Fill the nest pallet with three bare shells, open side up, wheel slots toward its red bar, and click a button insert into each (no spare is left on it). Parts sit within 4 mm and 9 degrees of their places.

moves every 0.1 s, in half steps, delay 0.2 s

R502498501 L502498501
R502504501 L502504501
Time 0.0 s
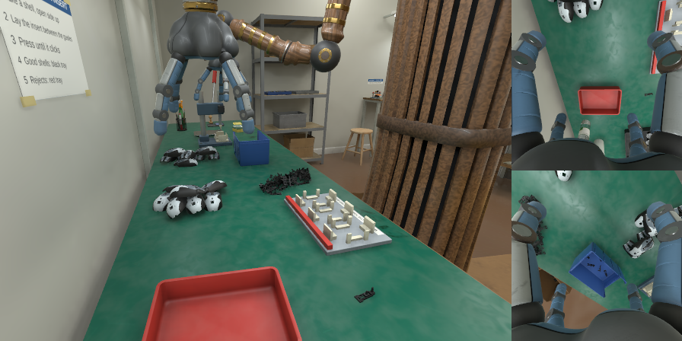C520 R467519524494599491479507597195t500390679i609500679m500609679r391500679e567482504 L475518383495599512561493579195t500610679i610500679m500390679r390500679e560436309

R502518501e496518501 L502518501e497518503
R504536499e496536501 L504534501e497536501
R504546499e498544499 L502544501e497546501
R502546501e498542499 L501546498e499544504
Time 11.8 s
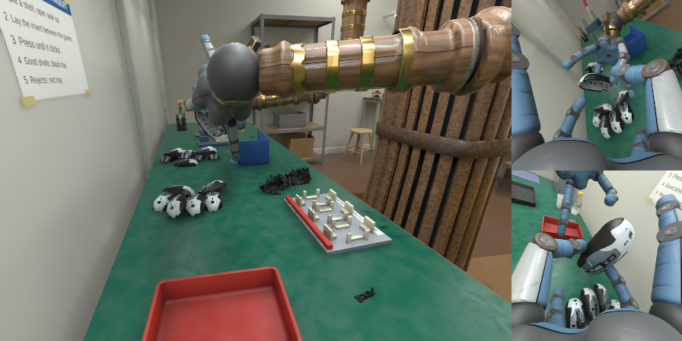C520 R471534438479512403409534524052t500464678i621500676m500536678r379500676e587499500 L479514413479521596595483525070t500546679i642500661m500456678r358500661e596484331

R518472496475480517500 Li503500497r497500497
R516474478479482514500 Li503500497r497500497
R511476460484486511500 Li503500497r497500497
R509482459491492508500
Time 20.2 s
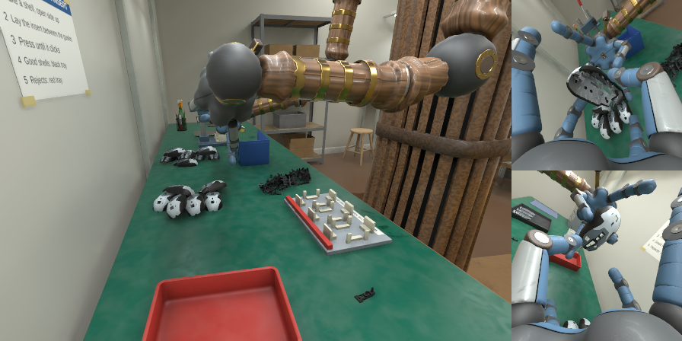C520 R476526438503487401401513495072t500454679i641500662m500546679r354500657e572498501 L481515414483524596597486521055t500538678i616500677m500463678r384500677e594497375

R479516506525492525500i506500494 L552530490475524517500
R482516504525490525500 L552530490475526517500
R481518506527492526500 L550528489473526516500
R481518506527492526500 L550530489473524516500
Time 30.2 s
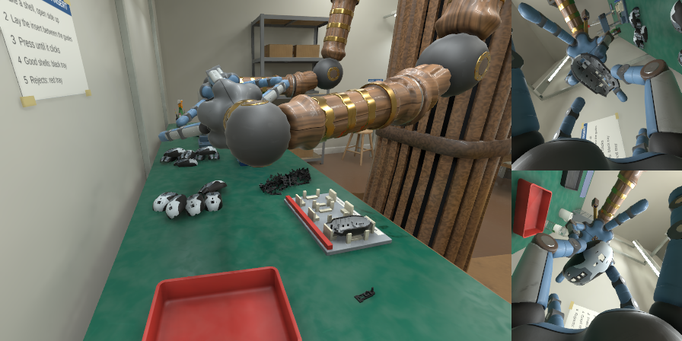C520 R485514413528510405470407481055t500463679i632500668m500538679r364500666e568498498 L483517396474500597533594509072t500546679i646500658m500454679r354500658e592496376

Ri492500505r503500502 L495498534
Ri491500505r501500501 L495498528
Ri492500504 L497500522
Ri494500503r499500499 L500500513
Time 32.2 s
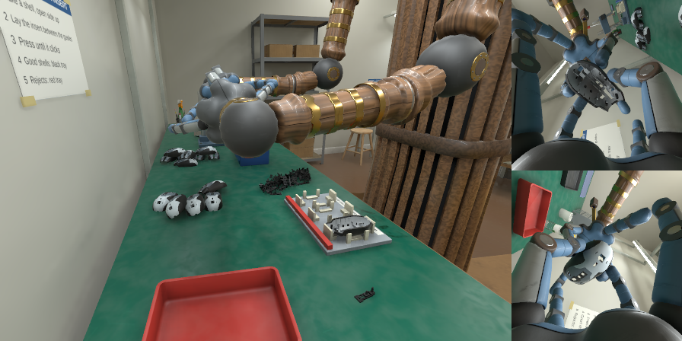C520 R485514413528510405470407481059t500461679i616500677m500539679r378500675e568498498 L481517406475500597534594508055t500538678i628500672m500462678r374500672e593497378

Ri517500490r482500487
Ri516500489 Lr504500502
R499498510i513500490r490500492 L505498491
R495496528i510500492r494500495 L511498474
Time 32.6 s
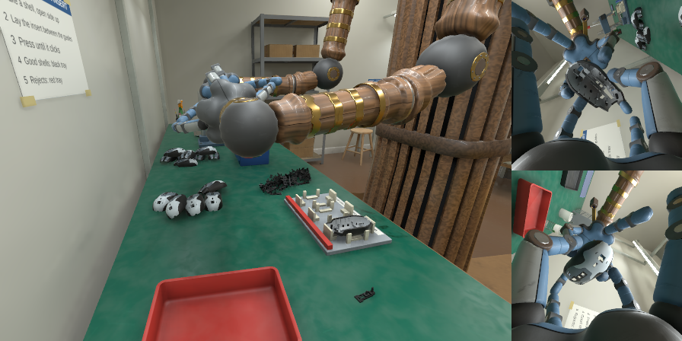C520 R485514413528510405470407481071t500455679i633500668m500545679r363500665e568498498 L481517406475500597534594508055t500538678i629500671m500462678r381500676e593497378

R488498542501500503500 L521504461496500501500
R484504554506498508500r498500498 L533512458487502500500
R485514552512496515500i502500499 L545520473477504499500
R486524542518494521500r499500499 L554530497470506496500
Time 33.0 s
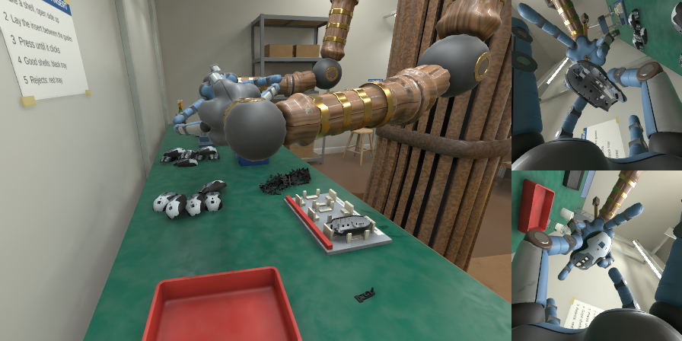C520 R483514420528512405471406480072t500454679i645500659m500546679r355500658e568498499 L484518399475503597534594506055t500538678i629500671m500462678r384500677e593497377

R489530532523494525500 L559534513465508497500
R491532528525494527500 L559536518463508496500
R491534528525494527500 L558536515463508496500
R489534528525494527500 L558536517463508496500
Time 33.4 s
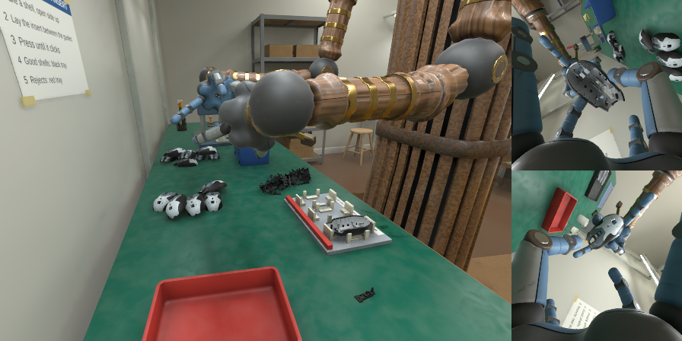C520 R480520429528530409487407466072t500454679i646500657m500546679r354500658e565497499 L496525399480526594535592482055t500538678i629500671m500462678r384500677e602498378

R491534528525494525500 L557538519463508496500
R491532528525494525500 L558538517463508496500
R491534528525494527500 L559536518463508496500
R491534527525494527500 L559536518463508496500
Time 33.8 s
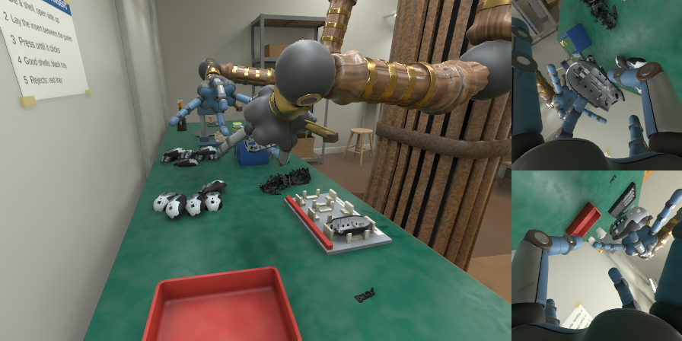C520 R477529436524551418507414449072t500454679i646500657m500546679r354500658e564497500 L508535402486552584536582455055t500538678i629500671m500462678r384500677e614499381

R493534527525494527500 L559538518463508496500
R491534527525494527500 L559538520464508494500
R491536527525494527500 L557538519464508494500
R491534527525494527500 L557538519463508496500
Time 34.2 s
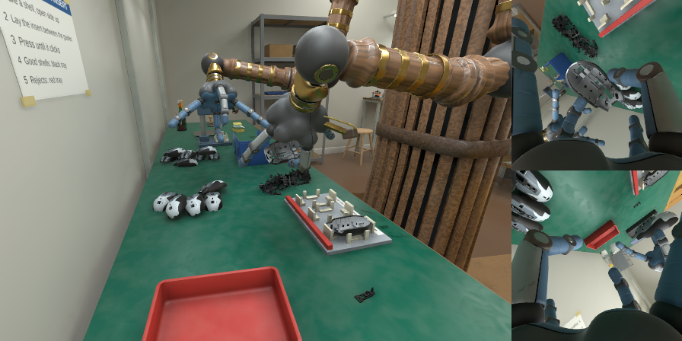C520 R475538443516569430527429435072t500454679i646500657m500546679r354500658e567497499 L522545405492574567535565432055t500538678i629500671m500462678r384500677e627498382

R491534527525496527500 L559538520463508496500
R493536527525496527500 L559540520463508496500
R493536527525494527500 L559540520463506496500
R493536527525494527500 L559538520463506498500
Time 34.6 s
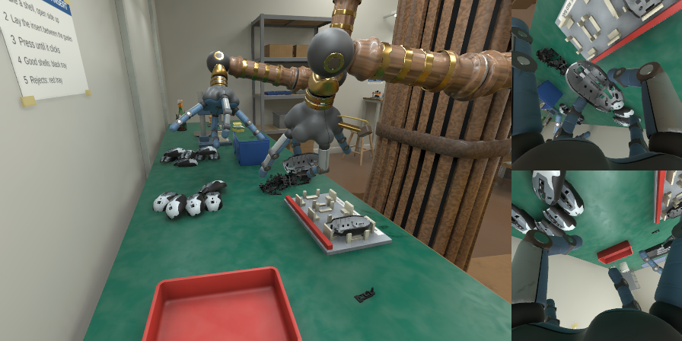C520 R472546449503583444542449425072t500454679i646500657m500546679r354500658e572498499 L534554408498590544532542415055t500538678i629500671m500462678r384500677e639496381

R491536527525496527500 L559542518463508496500
R491536527525496527500 L558548517465508497500
R491536527525494527500 L549556516469506498500
R493538527525494527500 L538564513476504496500
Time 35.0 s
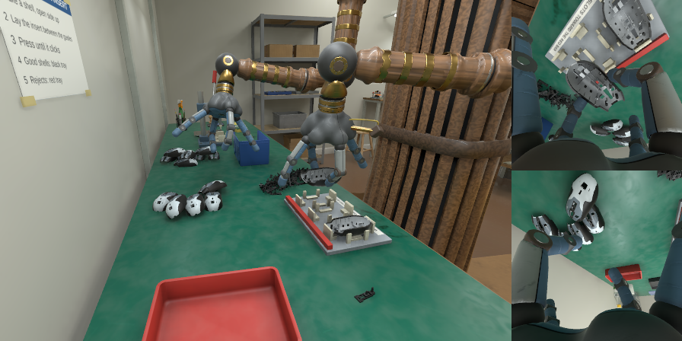C520 R469555456488591461554473420072t500454679i646500657m500546679r354500658e580499498 L547564411502599517527516405055t500538678i629500671m500462678r384500677e647494379

R493540527525496527500e544500494 L525560508486502497500
R494548525523496527500 L511546504494502500500
R495556522520496523500 L506528502
R497564516515498520500
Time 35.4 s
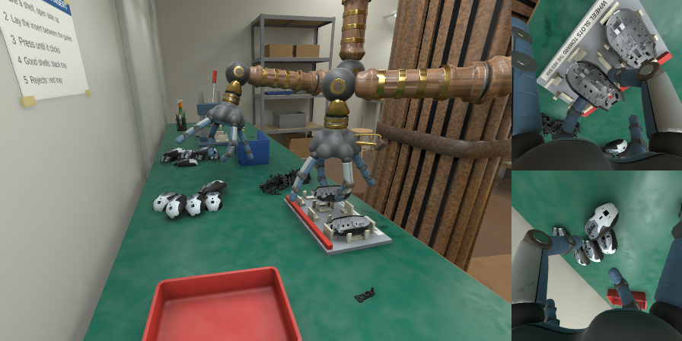C520 R466564463471593477561499421072t500454679i646500657m500546679r354500658e588499498 L554577413504600501525500403055t500538678i629500671m500462678r384500677e649493377

R501560511509500511500
R503546505504500506500
R502528501
hold
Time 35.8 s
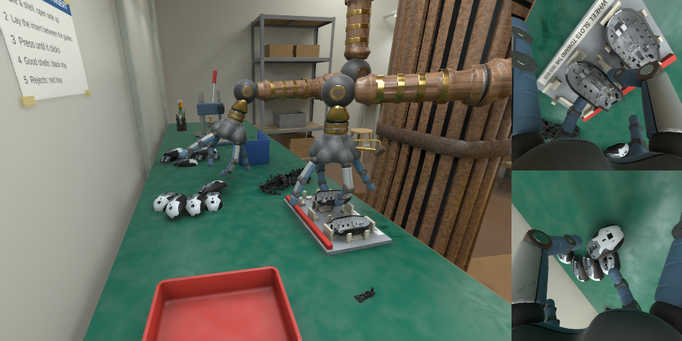C520 R465577466461591485562514423072t500454679i646500657m500546679r354500658e593499498 L554579413503600501524500403055t500538678i629500671m500462678r384500677e649493377

hold
R502498501
hold
R500502500499500496500t500502499i499500501m500497499r500500501 Lt500495498m500508497r501500500
R499504502497498489500t500503499i495500504m500495498r504500504 Lt500496499m500506498
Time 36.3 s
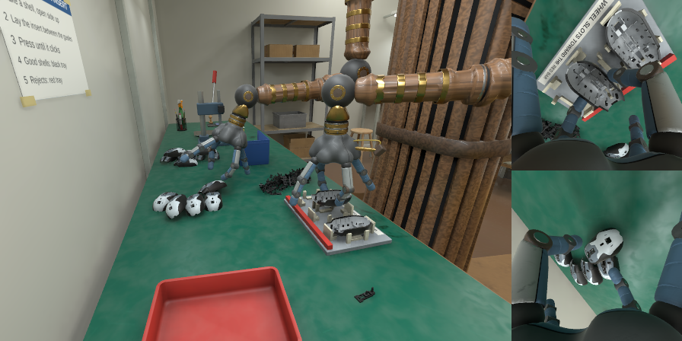C520 R465579466460591485562515423072t500454679i646500657m500546679r354500658e593499498 L554579413503600501524500403055t500538678i629500671m500462678r384500677e649493377

R499508504497496482500t500501500i499500500m500498500r500500501 L500500500i501500499m500505499r498500499
R497512503496494475500t500502500i497500503m500497500r504500503 Lt500497499i502500498m500504499r495500498
R495514503494494468500t500499501i503500497m500502501r498500498 Li503500498r493500497
R496514505493492464500r497500497 Li500500499m500504499r493500496
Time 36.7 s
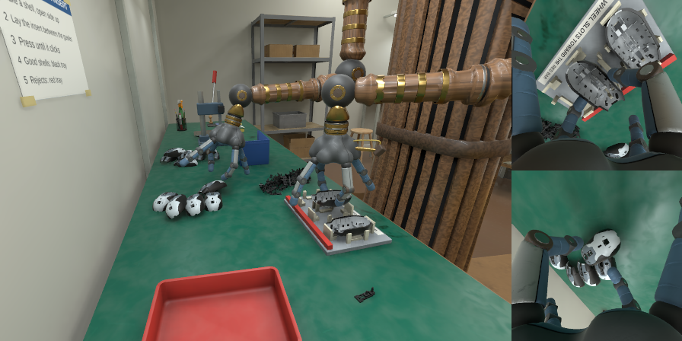C520 R465581466470594483564507424067t500456678i643500660m500543678r355500659e589499498 L554579413503600501524500403056t500538679i629500671m500462678r384500677e649493377

R496514505495492465500r495500496 L502506501501498498500t500497499i499500500r494500496
R496514505494492466500i503500497r495500496 L502520501503498492500i501500499r494500497
R497518501494494473500i503500497 L502530501503500492500i499500500r495500497
R501526498496496480500i503500497r499500499 L502530501502500494500t500498499i499500500r496500498
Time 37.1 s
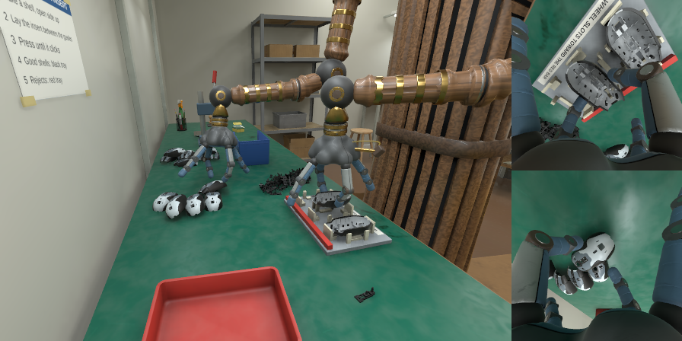C520 R465585467496597478568486428068t500456679i641500662m500544679r356500660e571498498 L554581413505600501525500403057t500538679i630500670m500461679r376500673e648493377

R504530495499498489500i503500497r499500499 L503524499i499500500
R504526493i506500494r498500498 L503520499
R506518494 L503512499i502500499m500503498r499500499
L502504501r499500499
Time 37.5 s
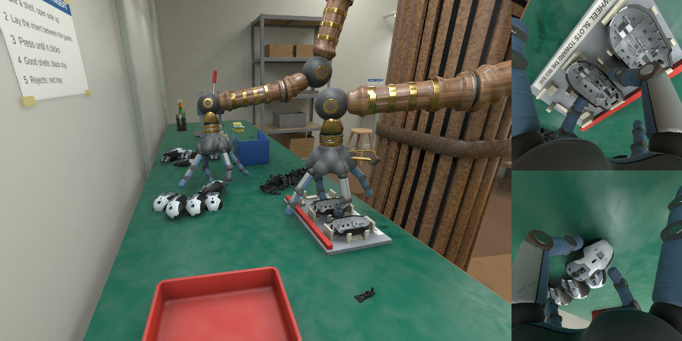C520 R465591466509596475567476430069t500456679i639500664m500544679r356500659e559496499 L554587413509600503525500403057t500539679i629500670m500461679r370500670e645494378

R500500500 Lm500503499
Lr499500499
Rt500506500m500495500r498500498 Lt500499500m500502500
Rt500510500m500490500 Lt500501500m500501500r501500500
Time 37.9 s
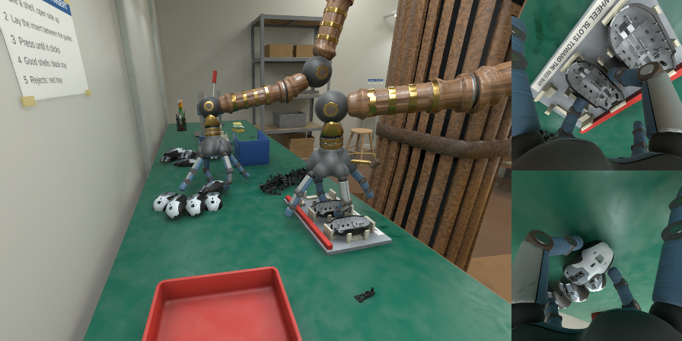C520 R465593466509597475567476430069t500456679i640500663m500544679r356500659e558496498 L554588413508600503525500403058t500538678i631500669m500461678r370500669e644495378

Rt500503499i505500496m500495499r499500499 Lm500499500
Rt500501500i506500495m500499500r498500498 Lt500502500m500498500
Rt500504498i504500496m500496498r499500499 Lt500502500
Ri499500500r501500501
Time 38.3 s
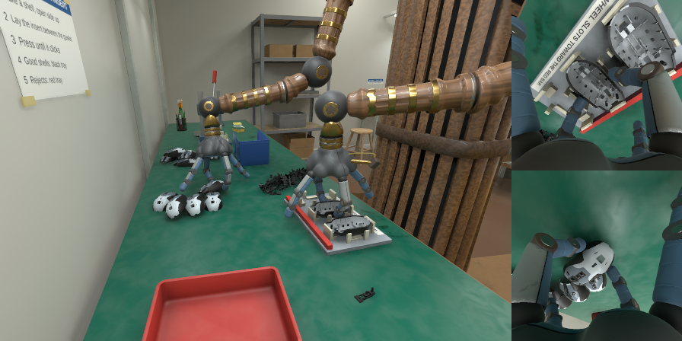C520 R465593466508597475567476430059t500461679i641500662m500539679r357500660e558496498 L554588413508600503525500403060t500540679i631500669m500460679r371500669e644495378

Ri496500503r502500502 Lt500502500i506500496m500499500r494500497
Rt500503499i492500506r503500502 Li510500493m500498500r491500495
R502490501r503500502 L503492499i511500492r490500493
R503478499i493500505r502500502 L503480499i508500493r491500493
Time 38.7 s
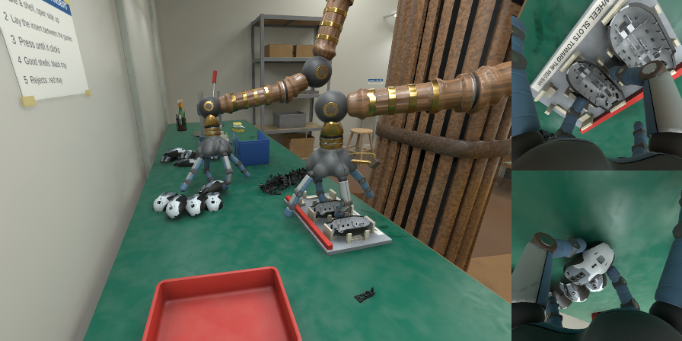C520 R465593466508597475567476430057t500462678i641500661m500539679r359500662e558496498 L554588413508600503525500403064t500542679i634500667m500459679r367500667e644495378

R501468498i495500504r505500503 L502466501t500503500i505500495m500497500r493500494
R502462501 L502456501i504500497r495500496
R503448499499500497500 L495444496504500501500
R504432495497502497500r503500502 L480432489513498500500r499500499
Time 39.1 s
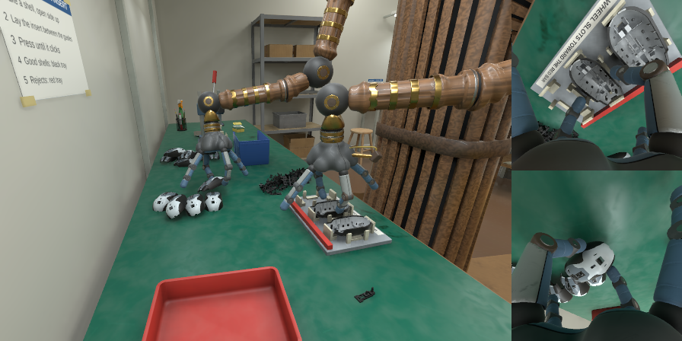C520 R465588465508597475567476430057t500462678i633500667m500539679r365500666e559496498 L554583413508600503525501403068t500544679i644500659m500456679r356500659e645494378

R507424485492506491500 L466432482523496501500
R513424473484510484500 L451442477531494502500
R516428465478514478500 L444452473535494503500r499500499
R516434463477516475500 L444456471537494504500
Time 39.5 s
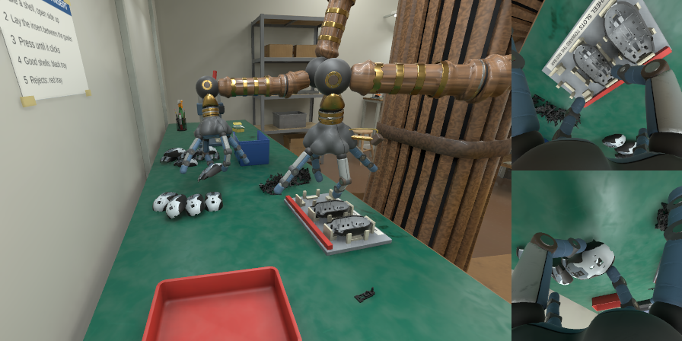C520 R466573463511595471563470429057t500462678i632500668m500539679r368500668e561497499 L549569411507599515527513405071t500546679i646500658m500455679r355500658e646494378

R516438463477518475500 L446456473537494502500
R519440462477518475500m500497499 L446458473537494502500
R520442460477516475500t500501500 L446458473537494504500
R519442462477516475500t500499501i514500489m500501501r485500489 L446456473537494504500
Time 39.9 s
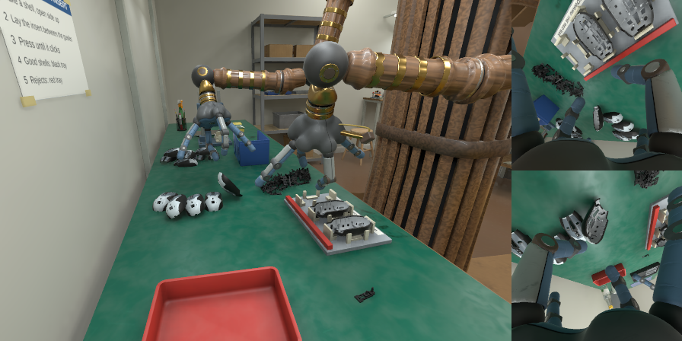C520 R470559455522586453547449428051t500465678i632500668m500536677r369500669e559496499 L536559406504591542531539413071t500546679i646500658m500455679r354500658e638496381

R519442462477518475500 L446458473537494504500
R520442460476518477500t500501500i506500495m500498500r493500495 L446458473535492503500
R520440460474516477500t500502501i504500496m500498501r497500497 L445458475535492503500
R519440462474516477500t500502499i500500499m500497499r500500499 L447458476537494504500
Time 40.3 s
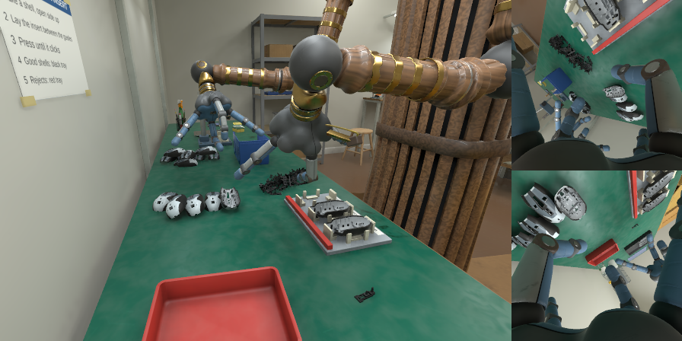C520 R474545445528572437527431433052t500464678i644500660m500536678r356500659e558496499 L523549401500575566533562429071t500546679i646500658m500455679r354500658e626498382

R519442462477518475500t500501501i503500497m500500501r498500498 L446460473537494504500
R515460473482512484500m500500501 L463472484525496502500
R508486490492504493500i502500499m500500501r497500497 L489488494
R503498499r495500496
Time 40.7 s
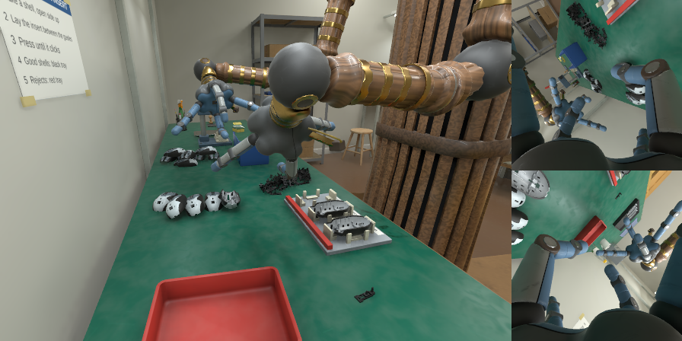C520 R477532437529556422507418444048t500466679i645500658m500534678r359500662e561496499 L510539396495555583535579450071t500546679i646500658m500455679r354500658e611499380

R502498501
hold
hold
R502504501503506499500t500495500m500504500 L503500497494502504500t500495500m500505500
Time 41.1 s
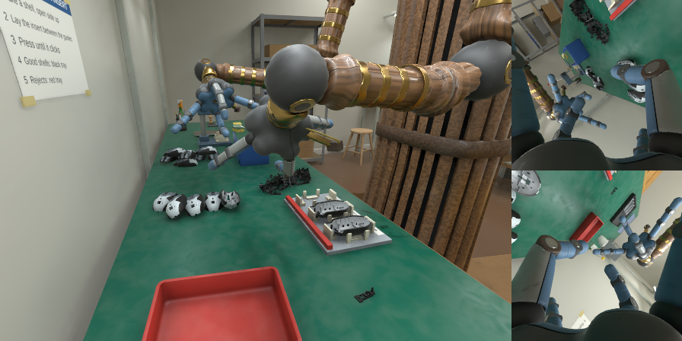C520 R478532436530554421505416445048t500466679i646500657m500534679r356500660e561497499 L510539396495554584535580451071t500546679i646500658m500455679r354500658e609499380

R504508501505514497500t500490500m500510500 L508502494487502506500t500489500m500511500
R506514502508520496500 L513504492480504510500t500488500m500512500
R508518501508524496500t500495499 L516508491473504512500t500488500m500512500
R508522501510530495500 L516510489470504515500t500488500m500512500
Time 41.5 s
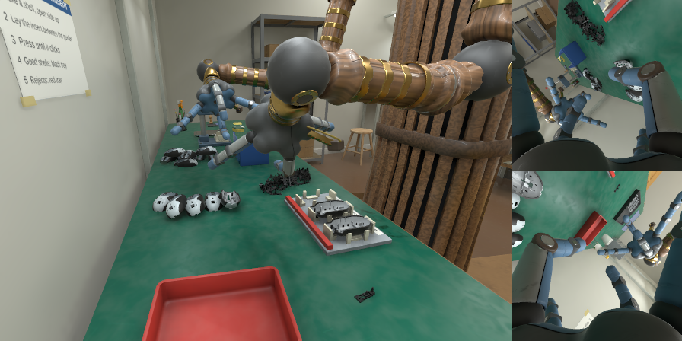C520 R478533436525555420500418443061t500459679i646500657m500540679r356500659e563497499 L511540395494559581532578446057t500538679i646500658m500461679r354500658e610499380

R506524502511532493500 L515510488467506516500
R504524501511532493500 L517510487467506516500t500497499i499500501m500506498r502500501
R504524501513534494500 L517510487467506516500t500498500i500500499m500502500r499500500
R506524500513534494500 L516510489467506516500t500499500m500502500r499500500
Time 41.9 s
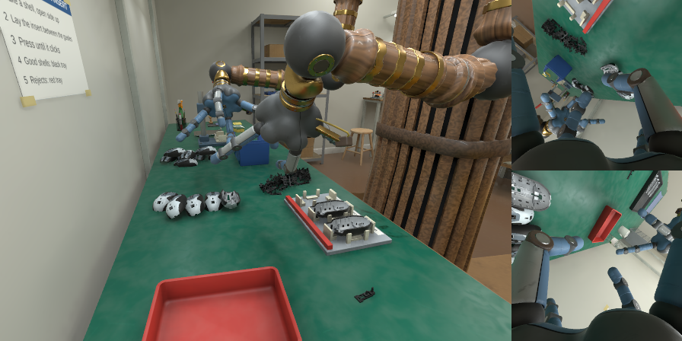C520 R478539436510560421482423439068t500457679i646500657m500544679r355500659e574498499 L514542392489575565520566427031t500525679i646500658m500474679r354500658e618499381

R506526500512534496500 L516510489467506516500t500496499i499500500m500505498r501500502
R506526500512532496500 L517512487467506516500t500498500i503500497m500503500r500500501
R506524500513532494500 L517512487467506516500t500498499i504500496m500503499r501500501
R506524500513534494500 L516512489467506516500t500500501i506500495m500499501r499500499
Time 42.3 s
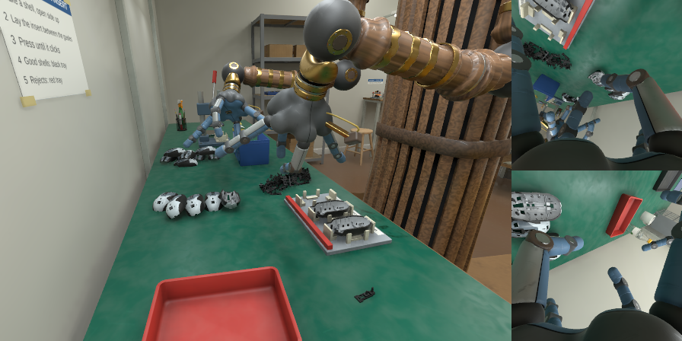C520 R478545437494568427463430439068t500457678i646500657m500544679r355500659e585499499 L517545388481587545509547412025t500522678i640500663m500478678r355500658e629498382

R506524500512534496500 L519512487467506516500t500499499m500502499
R506526500512532496500 L520514485467508516500t500496498i502500498m500506497r502500502
R504524499511532493500 L523516482467510516500t500499500i502500498m500501500r499500499
R504524501511534493500 L523518480468512515500t500498500i499500500m500503499r500500499
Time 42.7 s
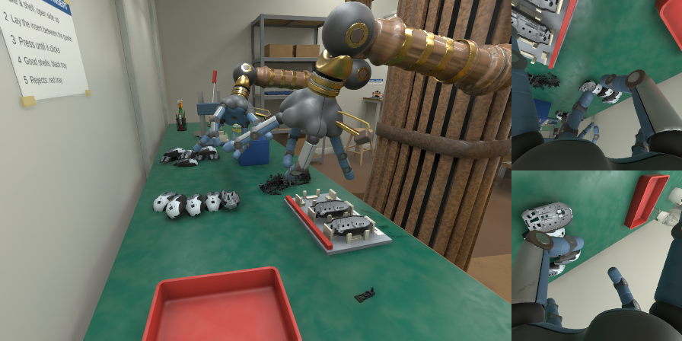C520 R479551437480575437444438445068t500457678i646500657m500544679r355500659e594498500 L520549384471593524499525403022t500521678i644500659m500479678r355500659e641496381

R504524499513534494500 L525522477468514513500t500496498i494500505m500506497r504500503
R504526499513532494500 L528526473469518511500t500502501i502500498m500497502r496500496
R503524499512532496500 L531526470470522509500r497500497
R504524499512532496500 L534528467473524506500r496500497
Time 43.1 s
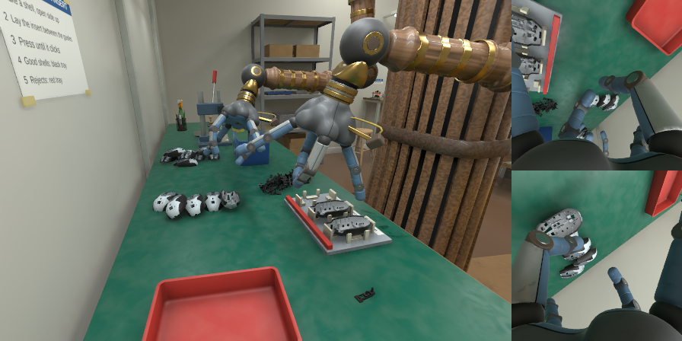C520 R479557437470581450428446456068t500457678i646500658m500544679r355500659e600498499 L525553378463593505487500401013t500517676i641500662m500485675r362500664e653492379

R506524500513532494500 L535532465476526503500r497500497
R504528499513534494500 L535532463477528499500r495500496
R503534499513532494500 L536532461478530497500r495500496
R503546499510524495500 L537534458483530494500
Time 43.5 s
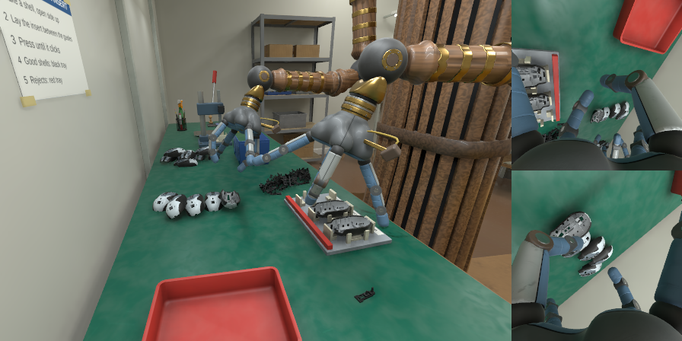C520 R479563437463587466416453471068t500457678i646500658m500544679r355500659e602497498 L531560370460591494468480407023t500521679i646500657m500479679r360500663e662487374

R502554501505518497500 L537534460487532489500r496500496
R502546501503510499500 L536530461490532486500
R503532503 L535530463492532485500
R503516503 L532528462497530482500
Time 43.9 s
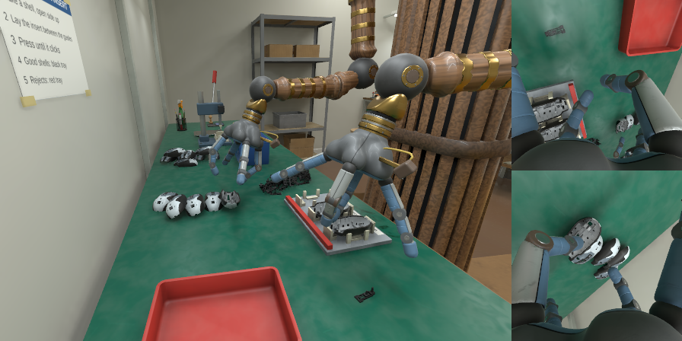C520 R479574437462590478411458483068t500457678i646500658m500544679r355500659e600498497 L539568361464593492445472421023t500522679i646500657m500479679r356500659e667484366

R504504501500500500500 L531528464501530479500
R502500501 L528524467504528476500
L525524468506526475500
L524522472506526475500
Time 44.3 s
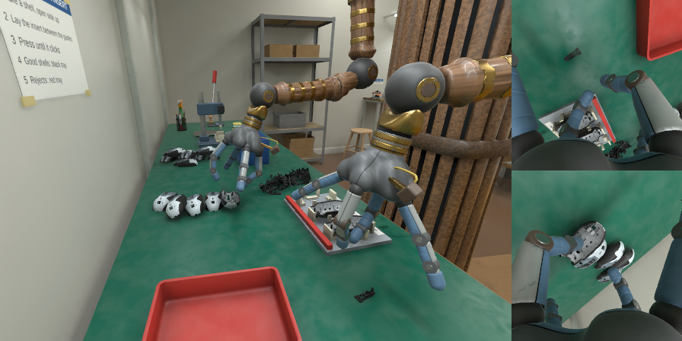C520 R479577437462590479411458484068t500457678i646500658m500544679r355500659e599498497 L547575352476597498424480438023t500522679i646500657m500479679r354500658e665483356

L523522474506526475500
L520528477506522477500e458508469
L517532480504518480500e460500457
L511532487502512488500e470494452
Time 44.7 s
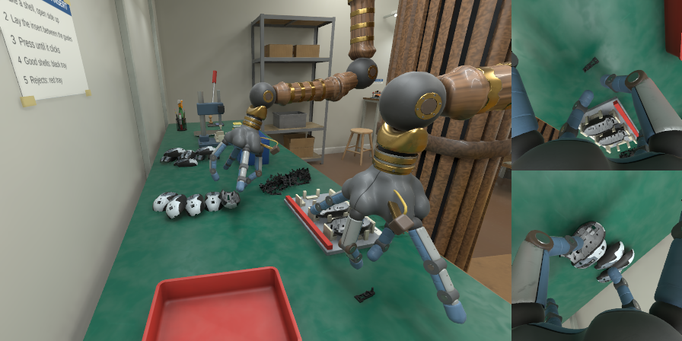C520 R479577437462590479411458483068t500457678i646500658m500544679r355500659e599498497 L552580346496600506411499454023t500522679i646500657m500479679r354500657e657484349

L506530494e480492458
L504518499e489494475
L501502503500500500500
hold
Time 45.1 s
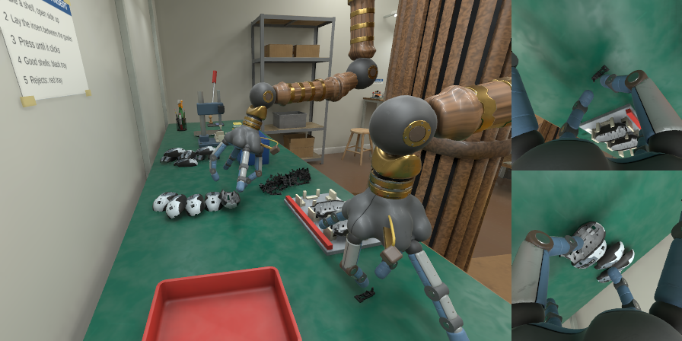C520 R479577437462590479411458483068t500457678i646500658m500544679r355500659e599498497 L554587343504600508408507460023t500522679i646500657m500479679r354500657e650484340

L501498503
hold
R502504501506502496500
R503510499511504491500
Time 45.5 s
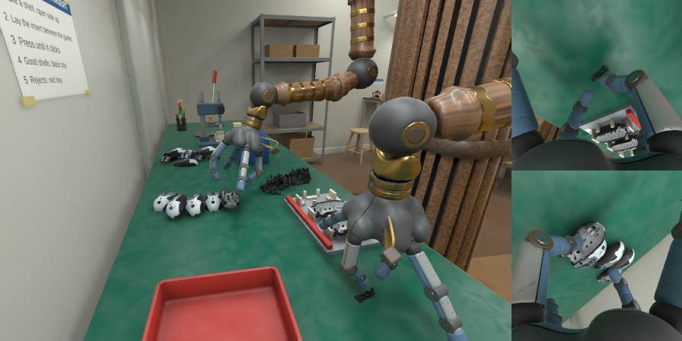C520 R479577437462590479411458483068t500457678i646500658m500544679r355500659e599498497 L554587343504600508408507460023t500522679i646500657m500479679r354500657e650483339

R503516497519504487500
R503520499524506485500
R503520497525506483500
R501522498525506483500
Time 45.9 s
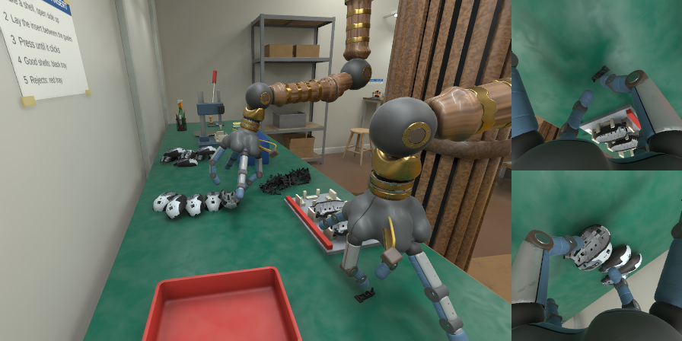C520 R480580437468594490407467482068t500457678i646500658m500544679r355500659e593499496 L554587343504600508408507460023t500522679i646500657m500479679r354500657e650483339

R497528501519506487500
R497532503511504491500
R499530504
R497524503
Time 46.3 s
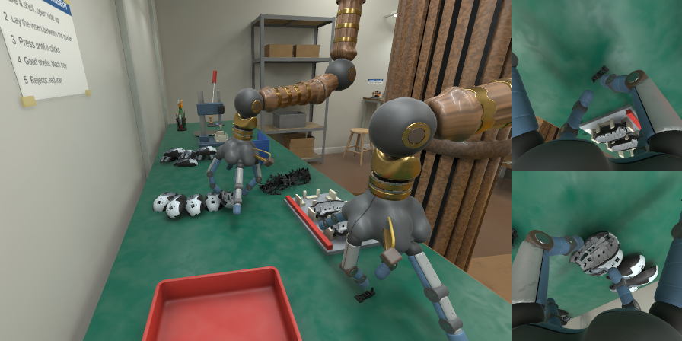C520 R480586437478597507404480482068t500457678i646500658m500544679r355500659e578499494 L554588343504600508408507460023t500522679i646500657m500479679r354500657e650483339

R499514502
hold
R501500503
Rt500502500m500498500
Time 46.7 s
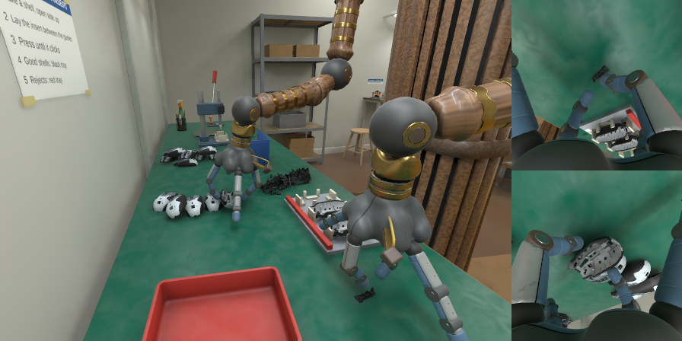C520 R479591437479598508403481482067t500457678i646500658m500543679r355500659e575498493 L554587343504600508408507460023t500522679i646500657m500479679r354500657e650483339

Rt500508500m500495500
Rt500509500
Rt500504500m500495500
Rt500500499m500496499r499500499
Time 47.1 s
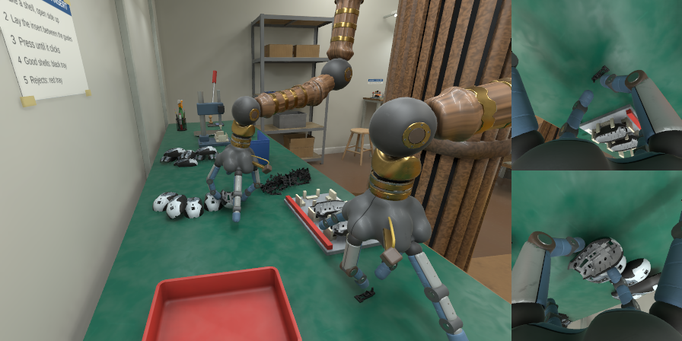C520 R479591437480598508403481482060t500461679i646500658m500541679r355500659e575498493 L554588343504600508408507460023t500522679i646500657m500479679r354500657e650483339

Rt500503498i497500503m500492497r501500501
Rt500507497i493500506m500488495r506500505
Rt500508497i493500506r509500507
R501496503t500508497i492500506m500489496r509500507
R501486503t500508497i492500506r508500506
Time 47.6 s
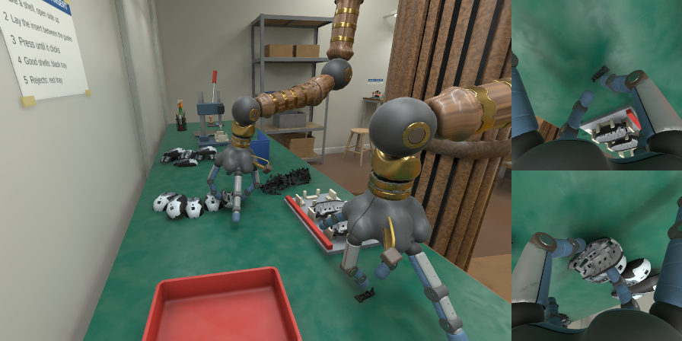C520 R479591437480598508403481482057t500462678i642500661m500539678r359500662e575498494 L554587343504600508408507460023t500522679i646500657m500479679r354500657e650483339

R503474503i492500506r508500505
R508464503i492500505r507500505
R511456504i492500505r506500504
R517442506497496501500i493500504r506500503
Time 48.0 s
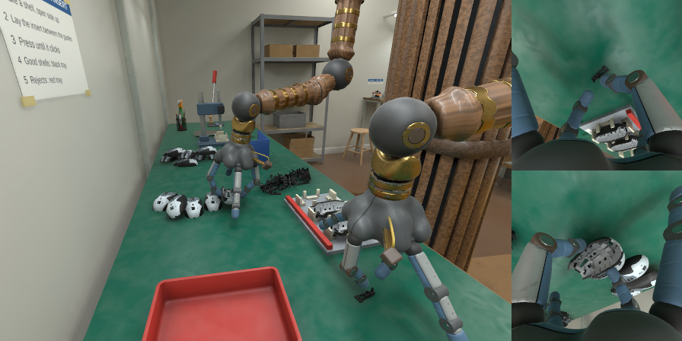C520 R480587438480598508403481482056t500462678i633500668m500539678r370500670e576499494 L554587343504600508408507460023t500522679i646500657m500479679r354500657e650483339

R523434506497490503500i492500504r501500501
R535448503494482506500r501500501
R541468503490474511500i494500503r502500501
R545482504489468515500i494500503r498500498
